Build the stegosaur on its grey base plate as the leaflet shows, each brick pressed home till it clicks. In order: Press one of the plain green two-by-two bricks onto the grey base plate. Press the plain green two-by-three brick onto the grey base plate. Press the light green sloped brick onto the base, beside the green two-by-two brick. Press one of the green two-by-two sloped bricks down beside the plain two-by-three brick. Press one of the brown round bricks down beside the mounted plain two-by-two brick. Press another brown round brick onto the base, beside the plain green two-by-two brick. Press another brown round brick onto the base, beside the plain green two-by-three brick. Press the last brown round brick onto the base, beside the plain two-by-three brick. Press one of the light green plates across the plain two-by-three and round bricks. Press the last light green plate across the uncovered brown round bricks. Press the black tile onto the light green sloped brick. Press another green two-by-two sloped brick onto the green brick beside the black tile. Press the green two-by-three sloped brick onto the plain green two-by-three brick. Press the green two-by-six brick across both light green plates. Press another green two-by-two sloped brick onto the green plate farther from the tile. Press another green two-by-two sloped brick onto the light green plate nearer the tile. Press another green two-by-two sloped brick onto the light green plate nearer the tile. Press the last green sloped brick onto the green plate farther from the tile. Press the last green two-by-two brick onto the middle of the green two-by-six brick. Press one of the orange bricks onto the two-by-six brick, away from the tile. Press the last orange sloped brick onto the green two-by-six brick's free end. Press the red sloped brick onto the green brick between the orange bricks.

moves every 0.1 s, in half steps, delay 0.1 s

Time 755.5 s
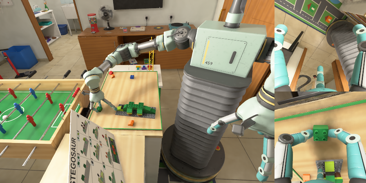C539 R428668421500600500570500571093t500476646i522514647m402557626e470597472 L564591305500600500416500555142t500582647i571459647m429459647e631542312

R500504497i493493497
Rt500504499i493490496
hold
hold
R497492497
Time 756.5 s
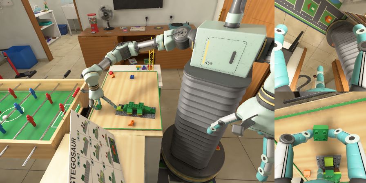C539 R428663421500600500571500571092t500476647i522513647m402557626e470595473 L564591305500600500416500555142t500582647i571459647m429459647e631542312

R498482496
hold
hold
hold
R520498497
R542492493500498500500
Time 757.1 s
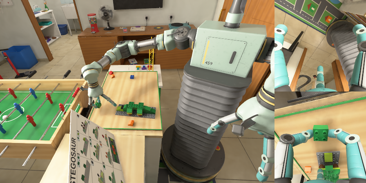C539 R428659421500600500570500571092t500476647i522513647m402557626e469592474 L564591305500600500416500555142t500582647i571459647m429459647e631542312

R572486491500496500500
R596480489500494500500
R613476488501494499500
R623474487501494499500
R626474486501494499500
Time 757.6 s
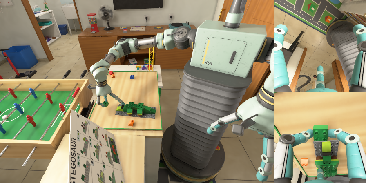C539 R445655419499600500568500573092t500476647i522513647m402557626e471589482 L564591305500600500416500555142t500582647i571459647m429459647e631542312

R627474485501494499500
R628474486500494497500
R627474485500494497500
R621478488500494497500
R610484488
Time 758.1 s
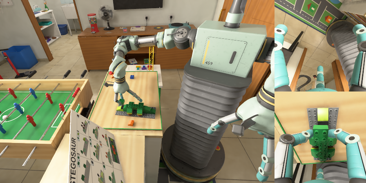C539 R473649417500600500565500576092t500476647i522513647m402557626e471588484 L564591305500600500416500555142t500582647i571459647m429459647e631542312

R587498489500496500500
R565514490
R538528492
R518532495501498499500
R506524497
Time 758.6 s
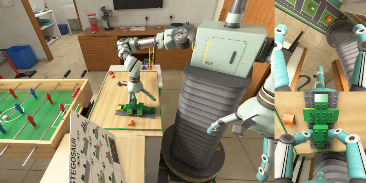C539 R489650416499600500563500578092t500476647i522513647m402557626e471592481 L564591305500600500416500555142t500582647i571459647m429459647e631542312

hold
hold
hold
R498504496497500497500
hold
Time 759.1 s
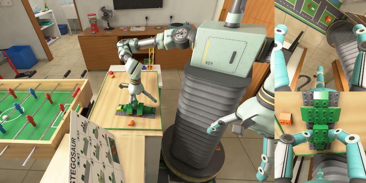C539 R489652416500600500562500578092t500476647i522513647m402557626e471592481 L564591305500600500416500555142t500582647i571459647m429459647e631542312

R498508496496502499500
R498512496
R500514497
R500512497
R498510496
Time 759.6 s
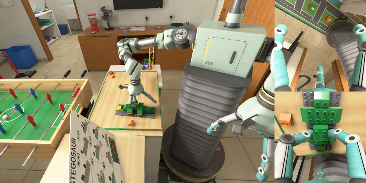C539 R489654416501600498563501578092t500476647i522513647m402557626e471592482 L564591305500600500416500555142t500582647i571459647m429459647e631542312

R498510496
R500510497
R500510497
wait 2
Rt500499500i500499500
R500506497t500498499i501498500
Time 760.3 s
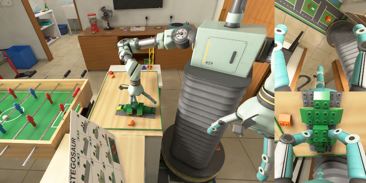C539 R489655416501600498563501578092t500476647i521513647m402557626e471593482 L564591305500600500416500555142t500582647i571459647m429459647e631542312

Rt500498499i501497500
R501504499t500500499i500496500
Rt500502499i499496499
R503504497t500505500i497496499
hold
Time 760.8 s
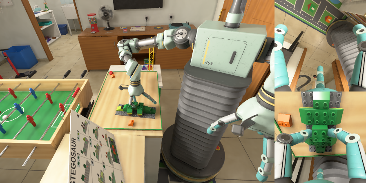C539 R489655416501600498563501578094t500473646i523512647m402557626e472593483 L564591305500600500416500555142t500582647i571459647m429459647e631542312

hold
R500504497t500502499i497502499
Rt500503499i495502499
Rt500504498i495501498
Rt500505498i495499498
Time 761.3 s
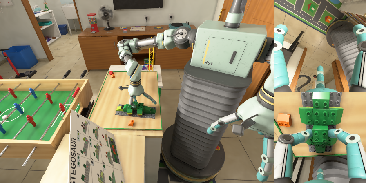C539 R489656416501600498563501578093t500475647i521515647m402557626e472593483 L564591305500600500416500555142t500582647i571459647m429459647e631542312

R500500497i496496498
R500496497t500504499i497493499
hold
R501496496500502500500
R501500496500504500500
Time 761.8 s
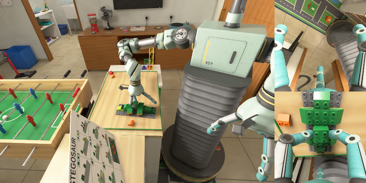C539 R489655416501600498563501578092t500476646i521514647m402557626e472592483 L564591305500600500416500555142t500582647i571459647m429459647e631542312

hold
R500506497
R500508497
R500510497
R500510497
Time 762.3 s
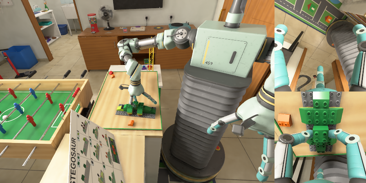C539 R489655416501600498564501576092t500476646i521514647m402557626e472593483 L564591305500600500416500554142t500582647i571459647m429459647e631542312

R500510497
hold
Rt500499500i501497499
Rt500498501i501496499
Ri501494499
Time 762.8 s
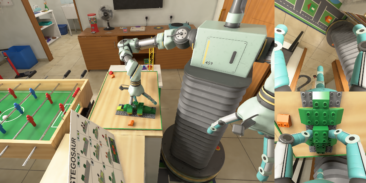C539 R489656416501600498564501577093t500475646i522514647m402557626e472593483 L564591305500600500416500555142t500582647i571459647m429459647e631542312

Rt500501500i500493499
Rt500503500
Rt500505499i497495500
Rt500487499i509502500
Rt500487498i510503499
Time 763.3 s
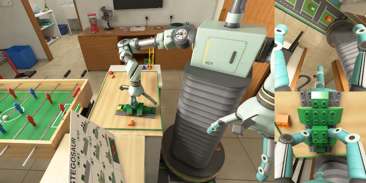C539 R489657416501600498564501576094t500473648i523511647m402557626e472593483 L564591305500600500416500555142t500582647i571459647m429459647e631542312

Rt500487498i508503498
Rt500497500i504505500
Rt500503501i500503501
Rt500505501i498502501
Rt500504500
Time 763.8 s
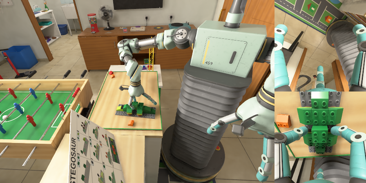C539 R489657416501600498564501576108t500462647i532516646m402557626e472593483 L564591305500600500416500555142t500582647i571459647m429459647e631542312

Rt500503500
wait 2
R500488497
R500474497
R498464496
R496462496503500500500
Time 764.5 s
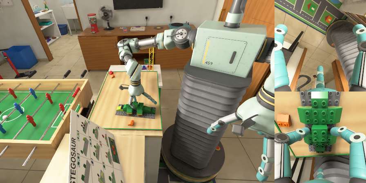C539 R489655416501600498564501576105t500466647i530516646m402557626e472592483 L564591305500600500416500555142t500582647i571459647m429459647e631542312

R491472497504500501500
R489482497
R490494499
R494498497501500501500
hold
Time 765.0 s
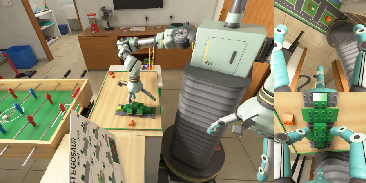C539 R487649416500600499564500576105t500466647i530516646m402557626e471590482 L564591305500600500416500555142t500582647i571459647m429459647e631542312

hold
hold
Rt500511502i493496502
Rt500508504
Rt500510502i493496502
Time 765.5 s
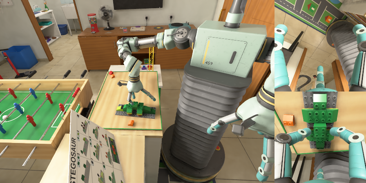C539 R487649416500600500564500577099t500472648i527515648m402557626e471590482 L564591305500600500416500555142t500582647i571459647m429459647e631542312

Rt500515498i492496501
Rt500517496i491496500
Rt500512497i490495499
Ri489494498
Ri491495498
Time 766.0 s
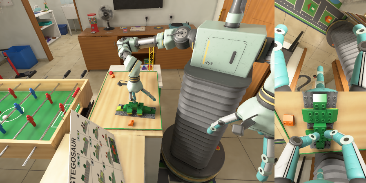C539 R487649416500600499564500577075t500492646i513507648m402557626e471590482 L564591305500600500416500555142t500582647i571459647m429459647e631542312

hold
hold
R498508496
R496516496503500500500
R496522496
